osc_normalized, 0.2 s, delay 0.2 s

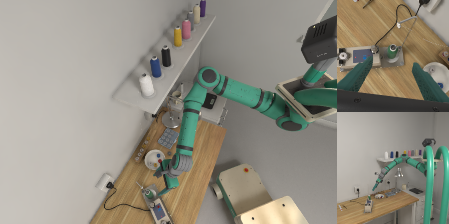R 42 695 231, 3 49 -87, 100 -6 0, 90. Camera -188 646 1187, 56 -13 -82, -32 -94 -7

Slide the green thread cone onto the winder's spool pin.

done
